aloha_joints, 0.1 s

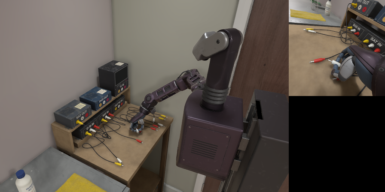R joints 55 73 -93 86 133 -32 -49, 410 -309 826, -21 28 -94, 85 53 -3, 1, tips 15 28 89, 16 48 91, 6 37 56, -8 34 51, -17 33 46. Torso joints 712. Base. Camera 56 538 1619, 30 -80 -51, -93 -37 3
[0.962, 1.272, -1.626, 1.503, 2.321, -0.561, -0.849, 0.01, 0.015, 0.028, 0.089, 0.016, 0.048, 0.091, 0.006, 0.037, 0.056, -0.008, 0.034, 0.051, -0.017, 0.033, 0.046, 0.712, 0.000, 0.000, 0.000]

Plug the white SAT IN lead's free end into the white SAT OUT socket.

[1.284, 1.305, -1.871, 1.668, 1.997, -0.520, -0.258, 0.00, 0.016, 0.034, 0.087, 0.017, 0.041, 0.088, 0.006, 0.037, 0.054, -0.008, 0.034, 0.049, -0.017, 0.033, 0.044, 0.710, 0.000, 0.000, 0.000]
